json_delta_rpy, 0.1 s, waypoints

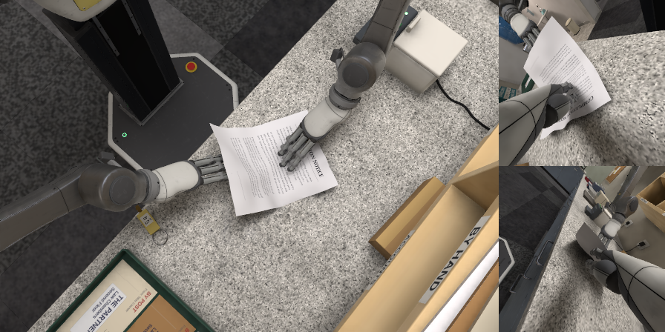R 417 -207 57, 18 -8 -98, 33 94 -1, 39, tips 30 105 101, 29 155 105, 4 165 110, -19 156 105. L 561 99 6, 32 6 -94, 30 94 16, 39, tips 30 -105 101, 29 -155 104, 5 -166 110, -19 -156 105. Camera 623 -233 953, -15 17 -97, 75 66 -1

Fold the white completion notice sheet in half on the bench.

{"right": {"position": {"x": 4.9, "y": 8.0, "z": 10.4}, "rotation": {"roll": 3.4, "pitch": 0.4, "yaw": 0.2}, "index": {"index_x": -0.2, "index_y": 0.7, "index_z": -0.5}, "middle": {"middle_x": 0.1, "middle_y": -0.2, "middle_z": 0.0}, "ring": {"ring_x": 0.2, "ring_y": -0.1, "ring_z": 1.0}}, "left": {"position": {"x": -0.1, "y": 0.2, "z": -0.5}, "rotation": {"roll": 0.1, "pitch": -0.3, "yaw": 0.1}, "grip": 0.37, "thumb": {"thumb_x": -0.5, "thumb_y": 0.8, "thumb_z": -0.2}, "index": {"index_x": 0.6, "index_y": 0.0, "index_z": 0.3}, "middle": {"middle_x": 0.6, "middle_y": 0.2, "middle_z": -0.3}}}
